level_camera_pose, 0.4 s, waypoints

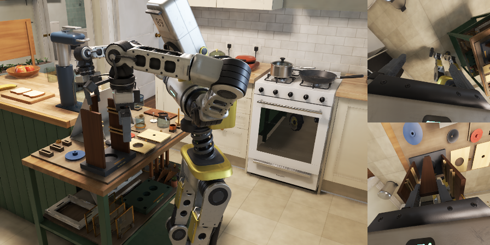R -396 492 1425, 15 98 -9, 50 0 87, 39. L -160 379 861, 0 100 0, -26 0 97, 110. Base. Camera 804, 0 38 92, 100 -1 0
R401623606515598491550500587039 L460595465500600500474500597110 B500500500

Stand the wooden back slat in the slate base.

R401625606515598491550500587000
